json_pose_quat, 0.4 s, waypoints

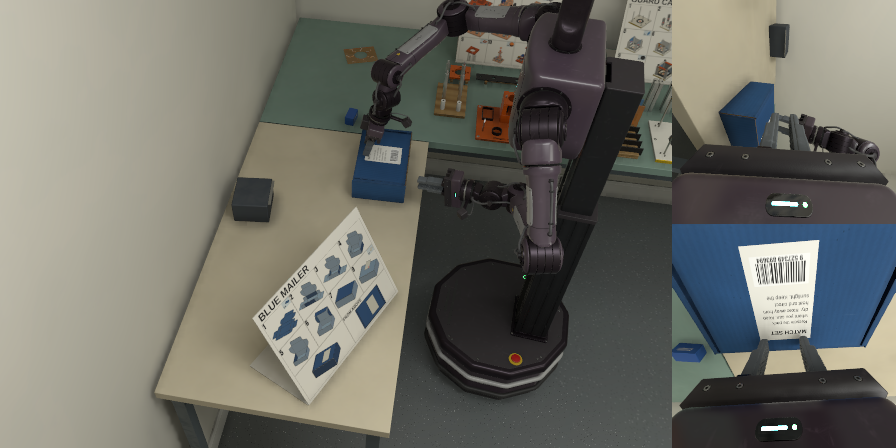R 546 -46 922, 24 3 -97, -15 99 -1, 44. L 344 106 963, 98 -11 -14, 14 -2 99, 14. Base. Camera 217 1504 2382, 18 -63 -76, -96 -27 0
{"right": {"position": [0.546, -0.046, 0.922], "rotation": [0.120, -0.075, 0.990, 0.006], "gripper": 0.044}, "left": {"position": [0.344, 0.106, 0.963], "rotation": [0.489, 0.564, 0.503, 0.435], "gripper": 0.014}, "base": [0.000, 0.000, 0.000]}

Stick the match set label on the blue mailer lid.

{"right": {"position": [0.546, -0.046, 0.909], "rotation": [0.121, -0.062, 0.991, 0.009]}, "left": {"rotation": [0.488, 0.563, 0.503, 0.437]}}
